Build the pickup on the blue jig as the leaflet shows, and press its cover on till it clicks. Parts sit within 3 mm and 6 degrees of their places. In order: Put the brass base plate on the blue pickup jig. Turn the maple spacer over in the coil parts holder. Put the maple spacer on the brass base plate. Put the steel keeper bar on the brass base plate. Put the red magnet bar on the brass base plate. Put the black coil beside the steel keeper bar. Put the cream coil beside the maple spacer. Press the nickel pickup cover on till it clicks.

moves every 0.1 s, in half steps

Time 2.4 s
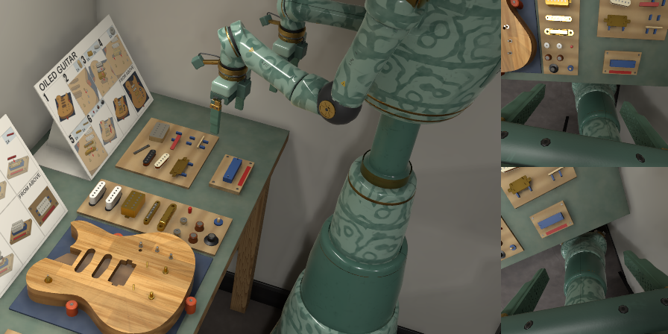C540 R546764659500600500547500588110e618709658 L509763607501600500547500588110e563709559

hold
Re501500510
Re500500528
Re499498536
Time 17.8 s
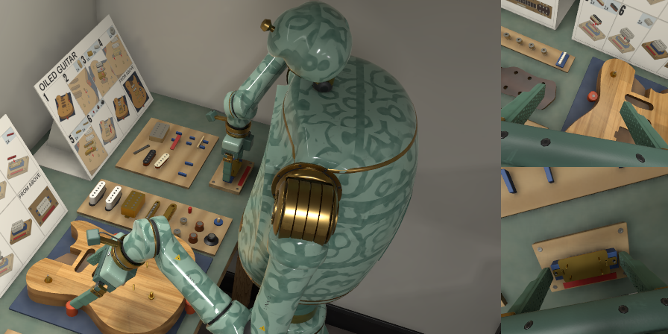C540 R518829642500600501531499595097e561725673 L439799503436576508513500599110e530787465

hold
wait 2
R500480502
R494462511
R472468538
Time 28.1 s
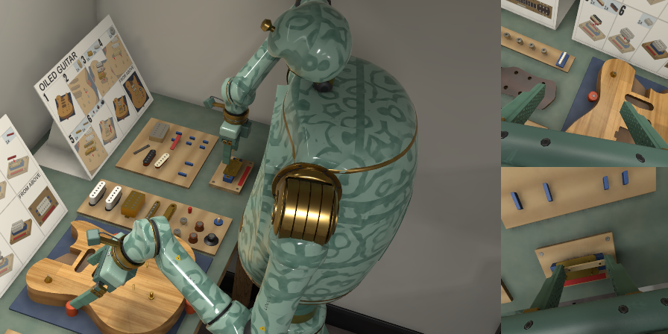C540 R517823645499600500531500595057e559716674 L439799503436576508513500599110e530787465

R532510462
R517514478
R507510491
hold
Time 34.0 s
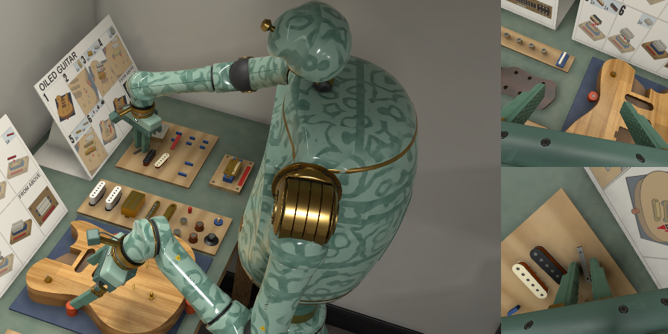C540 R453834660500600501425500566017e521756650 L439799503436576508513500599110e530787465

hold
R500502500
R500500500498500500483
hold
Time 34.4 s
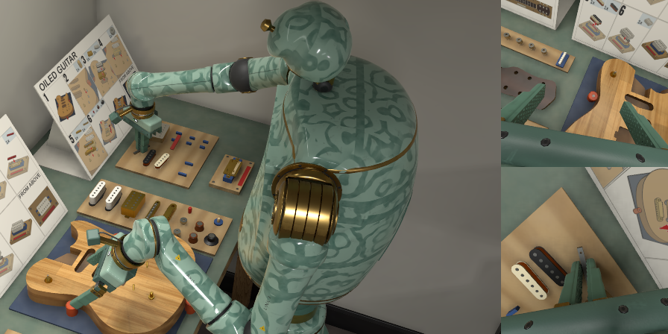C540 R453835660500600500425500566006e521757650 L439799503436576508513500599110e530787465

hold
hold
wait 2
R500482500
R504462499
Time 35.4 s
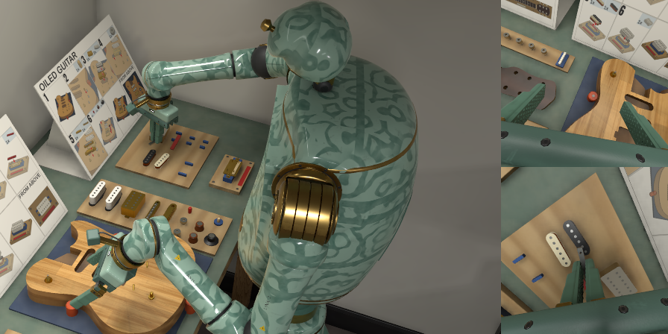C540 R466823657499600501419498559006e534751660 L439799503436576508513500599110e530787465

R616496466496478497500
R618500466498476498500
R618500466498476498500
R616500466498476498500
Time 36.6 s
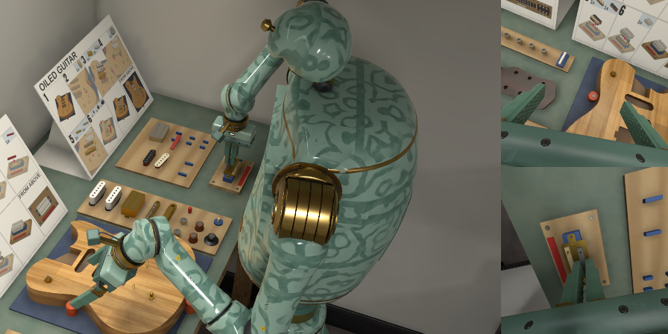C540 R516825643500600500405500530006e559721673 L439799503436576508513500599110e530787465

hold
hold
R500502500
R500502500498500500500
R502504500
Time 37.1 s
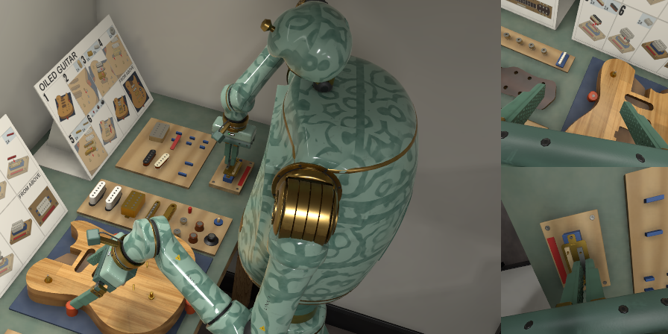C540 R516825643500600499405500530006e559721673 L439799503436576508513500599110e530787465

R500504500
R500504500
R500504500
hold
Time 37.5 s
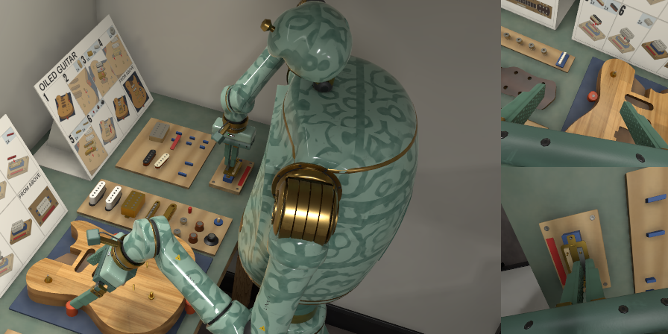C540 R516827643500600499405500530006e560722673 L439799503436576508513500599110e530787465

hold
hold
R500504500
R500508500
R500508500
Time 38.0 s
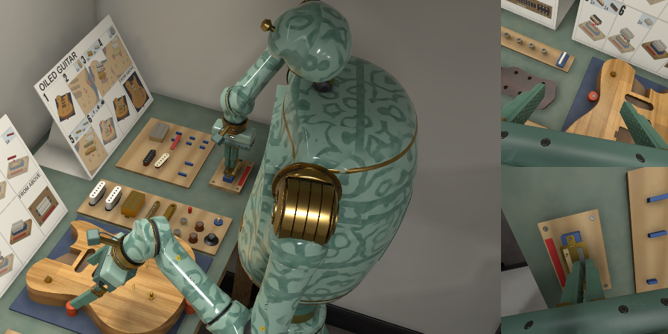C540 R516828643500600499405500530006e560723673 L439799503436576508513500599110e530787465

R500506500
R500504500
R500502500500500500510
R500500500500500500504
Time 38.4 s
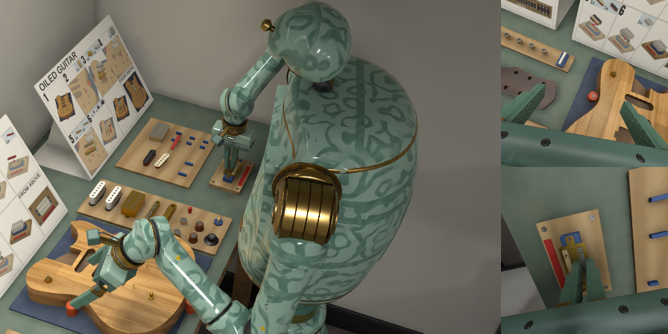C540 R516829643500600499405500530007e560724673 L439799503436576508513500599110e530787465

hold
hold
hold
hold
R498484502
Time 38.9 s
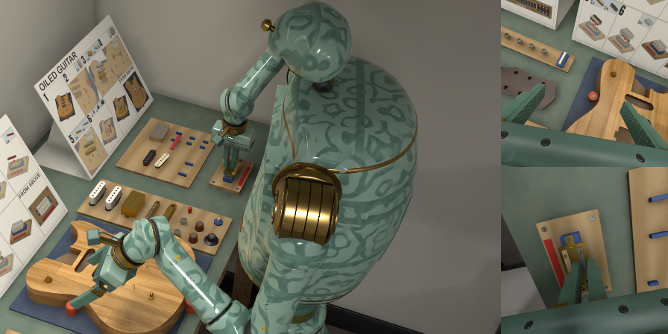C540 R516828643500600499405501530009e560724673 L439799503436576508513500599110e530787465

R491468507502502500500
R465470521506502499500
R437484542508500497515
R417498557511502495500
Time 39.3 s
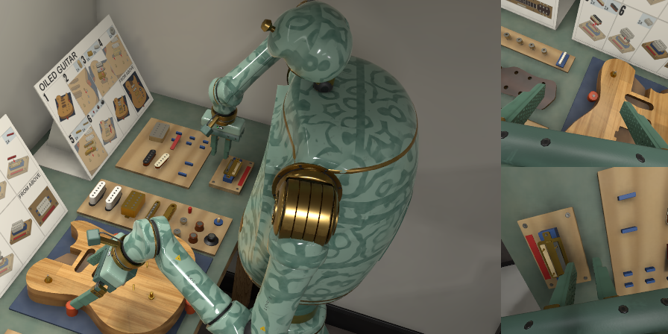C540 R507823649501600504405500531024e558724673 L439799503436576508513500599110e530787465

R406506563515502496500
R404508563517502496500
R408508562515502496500
R418510553513502496500
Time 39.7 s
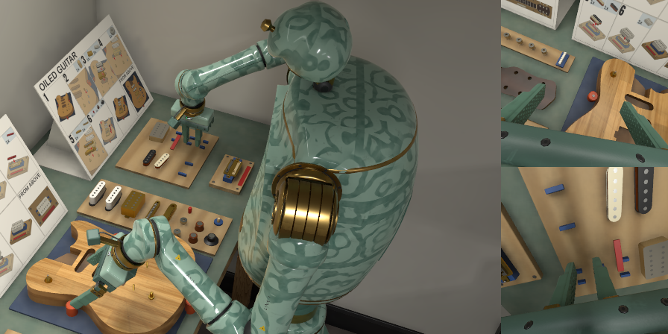C540 R486825663505599514405501533024e551741668 L439799503436576508513500599110e530787465

R431512545512502498500
R451516533510500499500
R469518522
R484514512504500501500
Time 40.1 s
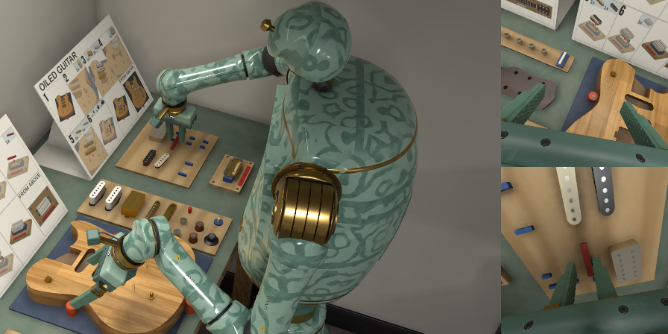C540 R477829669507598518406500533024e541750663 L439799503436576508513500599110e530787465

hold
R500500500
hold
R500502500500500500496
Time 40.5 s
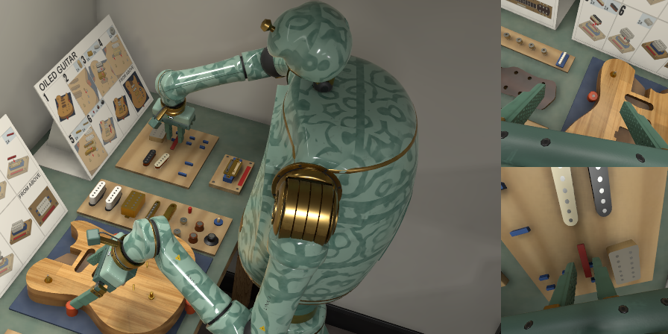C540 R476829669507598519406500533023e541750662 L439799503436576508513500599110e530787465

R500510500
R500518500
R500514500498498502500
hold
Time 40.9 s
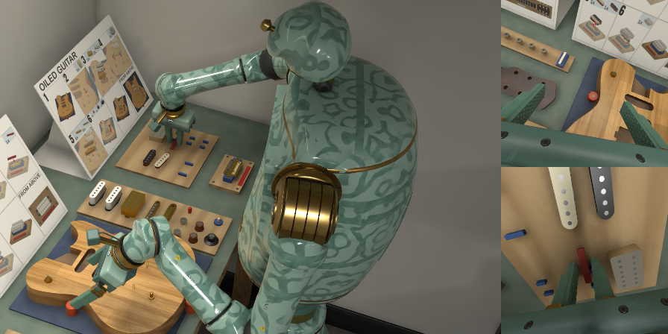C540 R476832669506598518405500532020e540752661 L439799503436576508513500599110e530787465

R500500500500500500500
hold
hold
R502502500
R502506498
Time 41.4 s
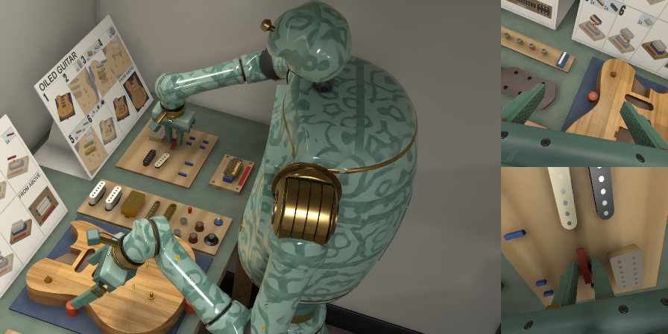C540 R476832669506598518405500533020e540752661 L439799503436576508513500599110e530787465

R500506498
R500502500
hold
R502500500500500500479
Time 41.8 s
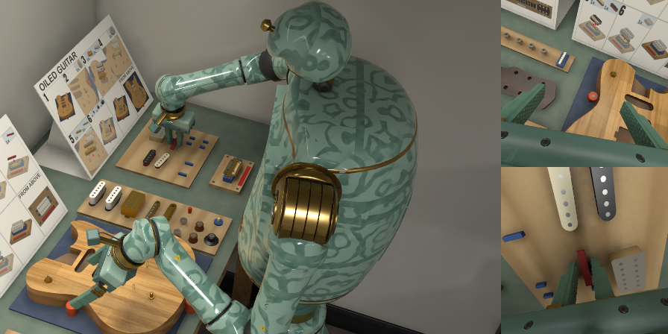C540 R476833669506598518405500532020e540752661 L439799503436576508513500599110e530787465

hold
R500500500
hold
hold
hold
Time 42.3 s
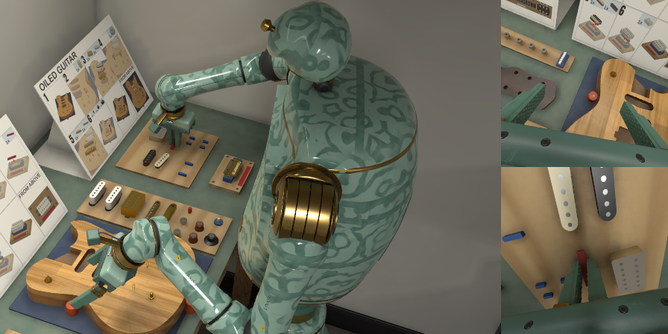C540 R476833669506598518405500532009e540752661 L439799503436576508513500599110e530787465

R502478498
R511458493498500502500
R540452473493500503500
R572458452490500503500
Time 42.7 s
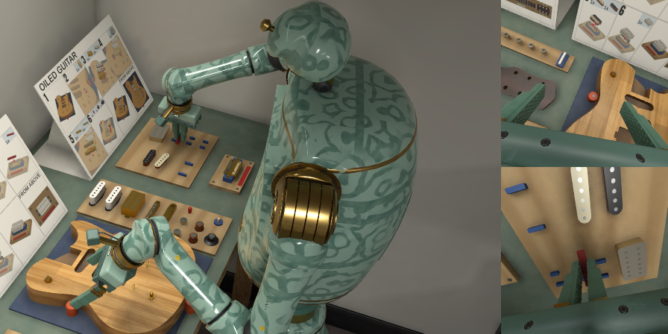C540 R480826667505598517405499532009e545747665 L439799503436576508513500599110e530787465

R596474435488498502500
R607490426483498504500
R610500425483498504500
R605502428483500504500
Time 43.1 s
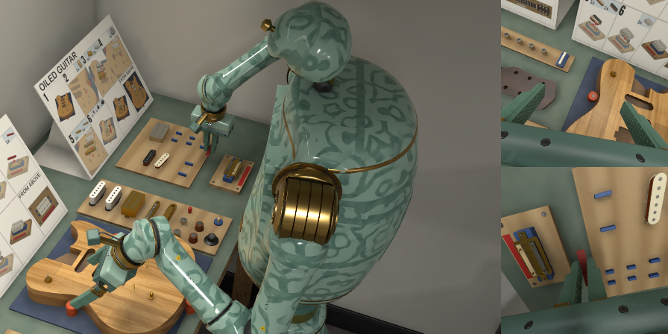C540 R504823650501600506405499531009e557730672 L439799503436576508513500599110e530787465

R592504436486500502500
R574506450490498501500
R547512468
R525518483496500499500
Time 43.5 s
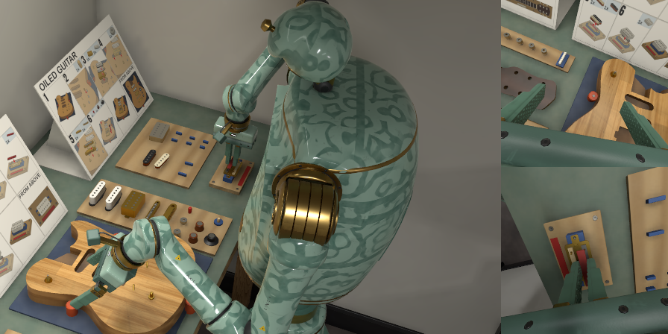C540 R518825641500600500405500530009e559720673 L439799503436576508513500599110e530787465

R509514493
hold
hold
hold
R500500500498500502500
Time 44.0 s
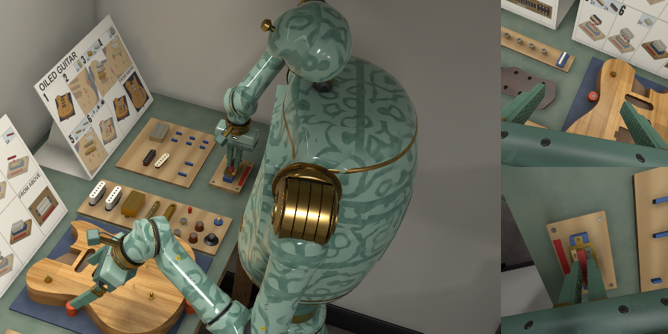C540 R518826641500600499405500531009e560722673 L439799503436576508513500599110e530787465

R500502500493500503500
R500504498493500503500
R500506498
hold
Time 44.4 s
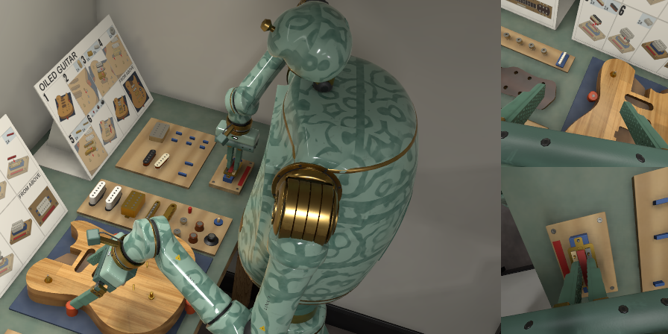C540 R518828641498600496405500531009e560721673 L439799503436576508513500599110e530787465

R502500502
R502500502504500499500
R500500500508500497500
hold
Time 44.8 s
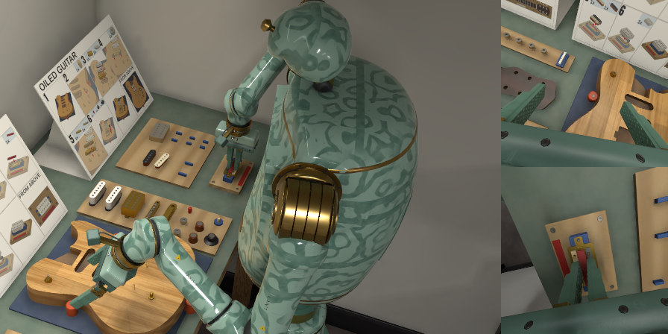C540 R518828641500600499405500531009e560722673 L439799503436576508513500599110e530787465

hold
R500500500
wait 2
R500500500500500500510
hold
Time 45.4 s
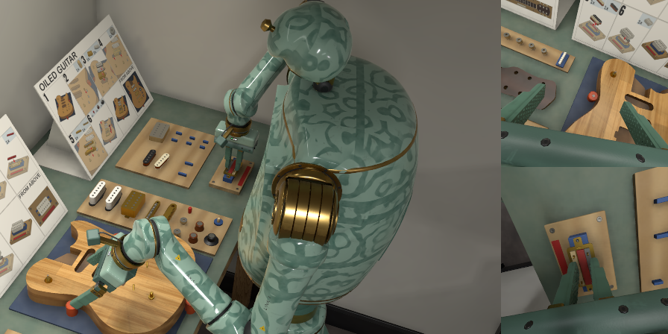C540 R518828641500600500405500531019e560723673 L439799503436576508513500599110e530787465

hold
hold
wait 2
R492484501
R475468505
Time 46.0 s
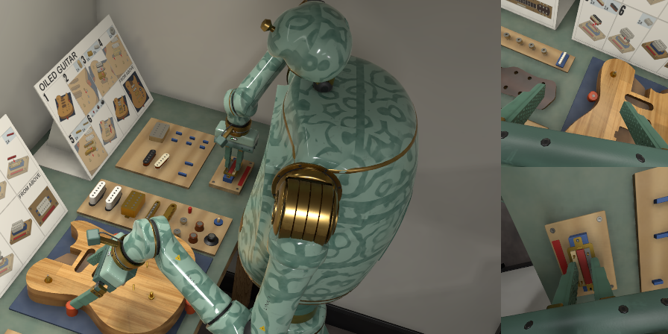C540 R518827641500600500405500531019e560722673 L439799503436576508513500599110e530787465

R440474512
R403490516500500500508
R380502519
R370508522
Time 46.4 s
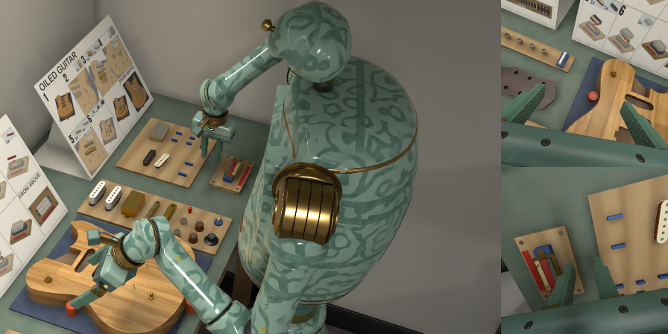C540 R502823644500600500405500531027e557733671 L439799503436576508513500599110e530787465

R368510521
R370508522
R382510519
R398512518
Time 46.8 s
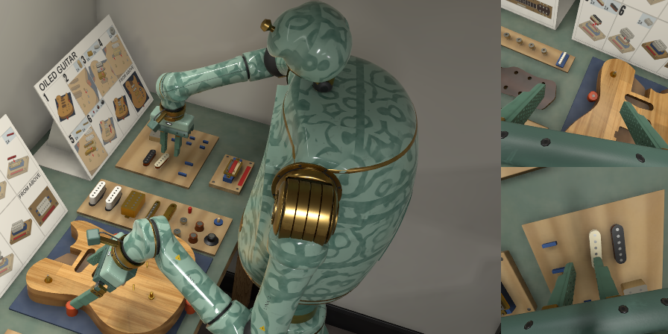C540 R474825648500600499405500530027e540751661 L439799503436576508513500599110e530787465

R425518514
R452520509
R477514505
hold
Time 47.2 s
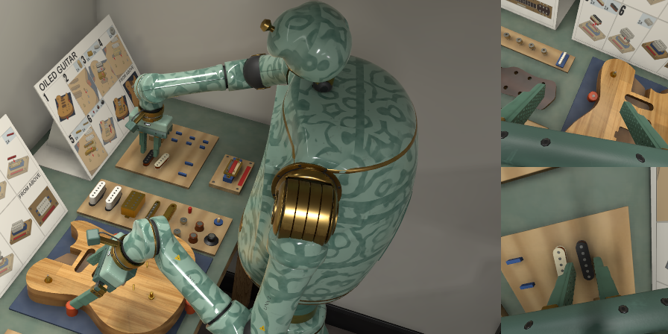C540 R460829651500600499405500531027e530756655 L439799503436576508513500599110e530787465

R500500502502500500500
hold
hold
R502510500
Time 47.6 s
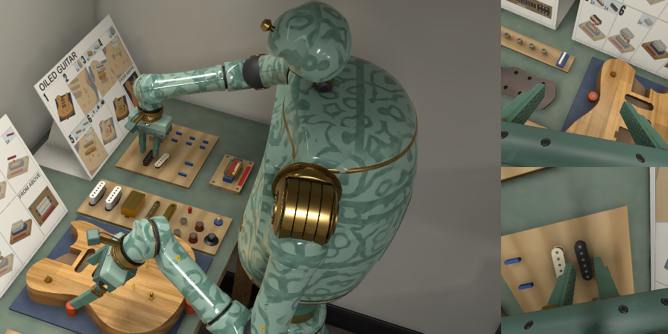C540 R460829651500600500405500530027e529756655 L439799503436576508513500599110e530787465

R502518500
R500520500
R500516500
R500512500
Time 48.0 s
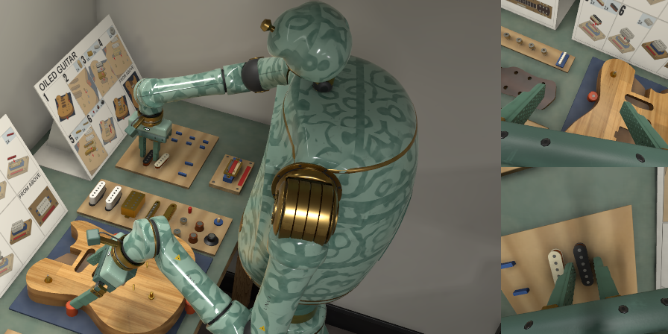C540 R460833651500600500405500531027e529758653 L439799503436576508513500599110e530787465

R500506500
R502502500
hold
hold
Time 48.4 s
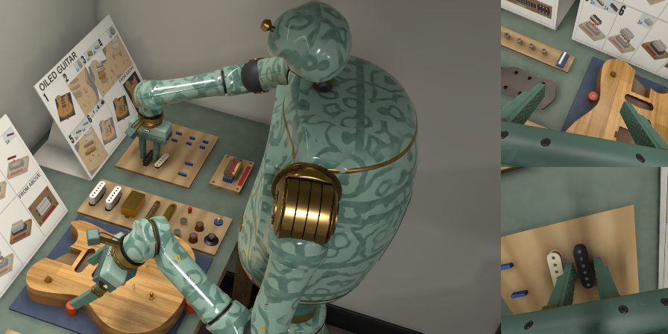C540 R460834651500600500405500531027e529758653 L439799503436576508513500599110e530787465

R500500500500500500472
hold
hold
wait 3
R502480500
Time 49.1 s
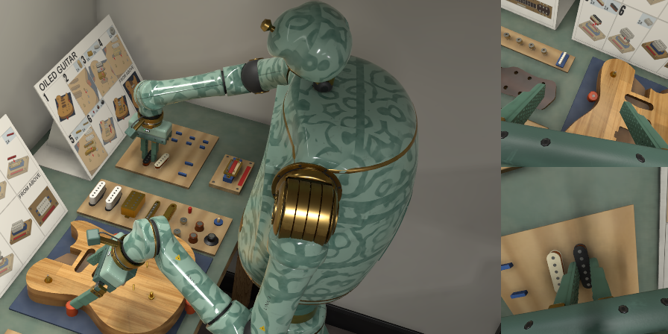C540 R460834651500600500405500531016e529758653 L439799503436576508513500599110e530787465

R506458499
R531446494
R564446491
R595462485
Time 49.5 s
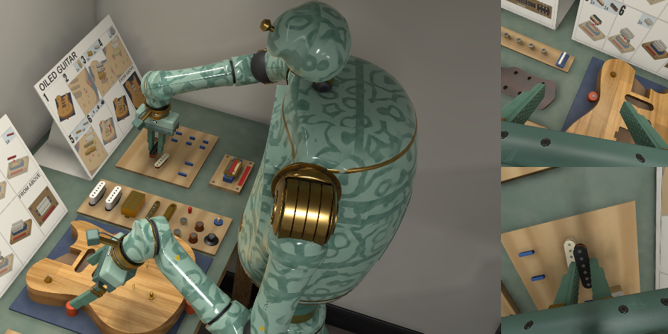C540 R466824650499600501405499531016e536752660 L439799503436576508513500599110e530787465

R618484482
R626496480
R626500480
R622500481
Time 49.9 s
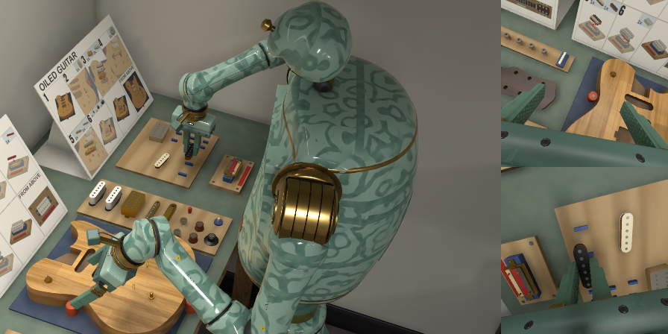C540 R492822646499600501405499530016e554737669 L439799503436576508513500599110e530787465

R614500482498502500500
R597502486
R576506489
R552510491
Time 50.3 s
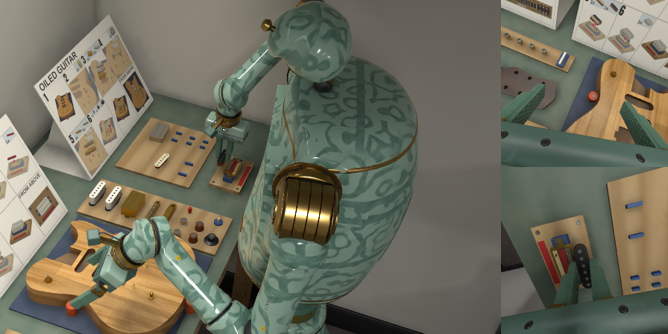C540 R513823643499600500405499531016e559721673 L439799503436576508513500599110e530787465

R529512496
R512510498
hold
hold
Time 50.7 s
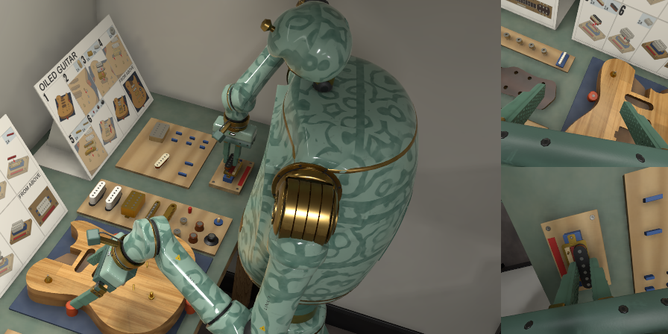C540 R517825642499600500405500531016e559720673 L439799503436576508513500599110e530787465

R500498500
hold
R502498502500498500500
R502500502502498500500
hold
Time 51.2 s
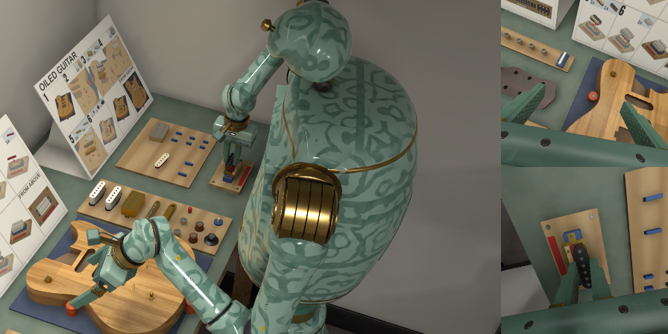C540 R517825643499600500405499530016e559720674 L439799503436576508513500599110e530787465

R500502500
R500502500
R500504500
R500504500
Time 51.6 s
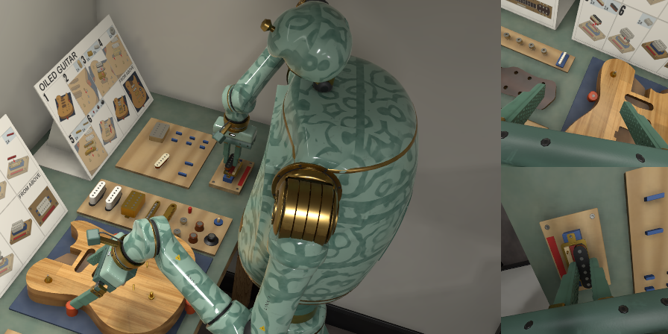C540 R517826643499600501405499530016e560721673 L439799503436576508513500599110e530787465

R500504500
hold
hold
hold
R500502500
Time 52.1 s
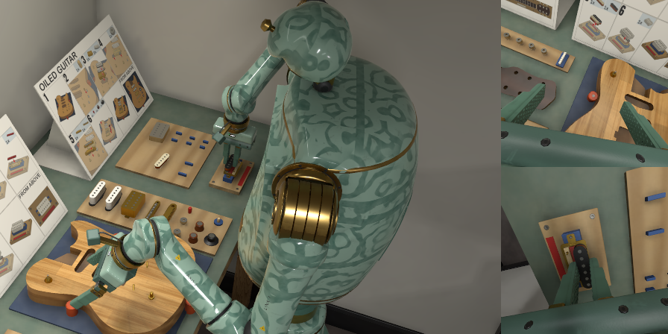C540 R517826643499600501405499530016e560721673 L439799503436576508513500599110e530787465

R502506500
hold
R500502500500500500510
R500500500500500498507
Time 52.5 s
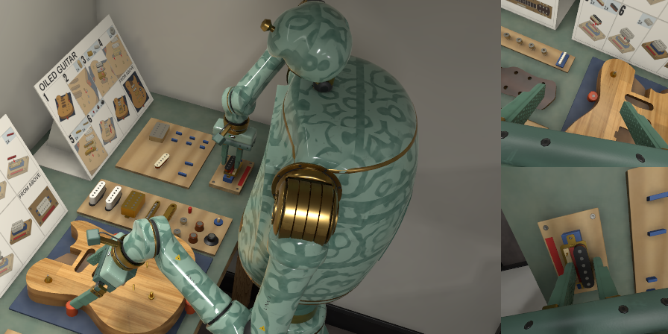C540 R517827643499600501405499530024e560722673 L439799503436576508513500599110e530787465

hold
hold
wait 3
R496484499500506500500
R488470500500514500500
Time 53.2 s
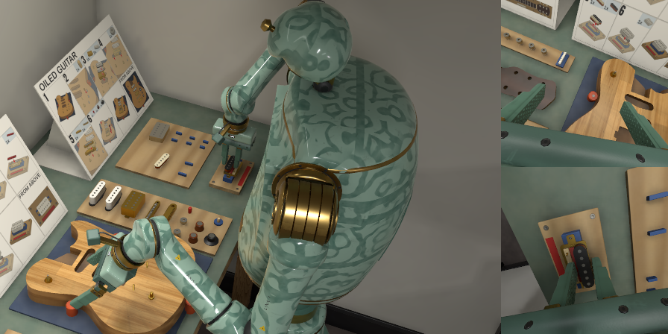C540 R516826643500600501405500532023e560722673 L439799503436576508513500599110e530787465

R467472503500530500500
R447486506500546500540
R436496507500556502540
R436502507500560502540
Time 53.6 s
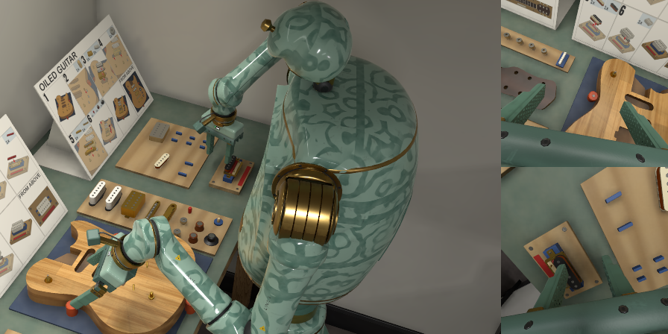C540 R506822644500600501420499559064e559726673 L439799503436576508513500599110e530787465

R441504506500562500500
R443504506500564500500
R445504506500562500500
R445504504500562502500
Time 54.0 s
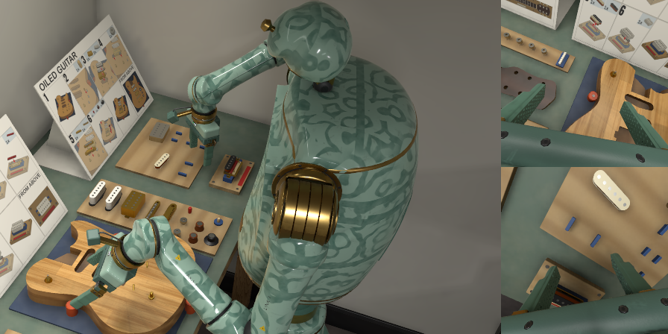C540 R494823645500600500456500590075e555738669 L439799503436576508513500599110e530787465

R445506504500562502500
R445506506500562500500
R443506506502562500500
R443506506502562500500
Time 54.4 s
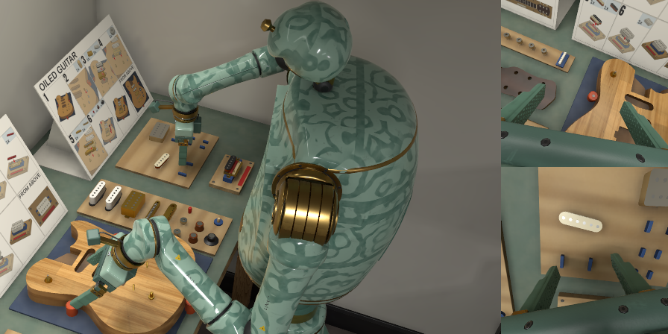C540 R481825647500600500502500600075e547748665 L439799503436576508513500599110e530787465

R445510506500554502500
R449512507500546502500
R461518505502536502500
R473520502502526500500
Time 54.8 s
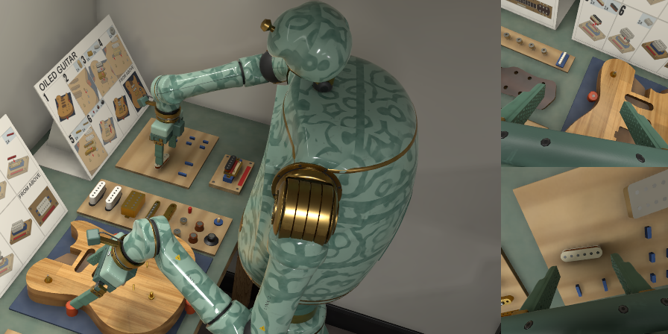C540 R471828648500600500537500593075e539754659 L439799503436576508513500599110e530787465

R486512500500514500500
R496504501
hold
hold
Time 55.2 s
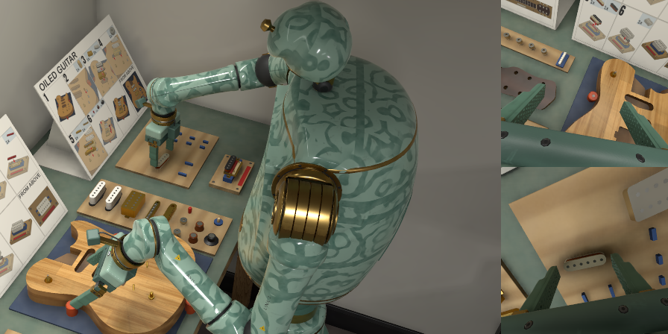C540 R469830648500600500543500590075e537756658 L439799503436576508513500599110e530787465

R502508500
R502516500
R502520498
R500516498
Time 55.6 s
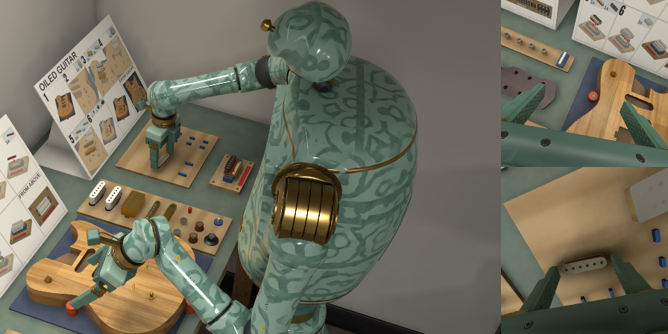C540 R469833648500600500542500591075e537757657 L439799503436576508513500599110e530787465

R500512500
R500506500
hold
R500500500
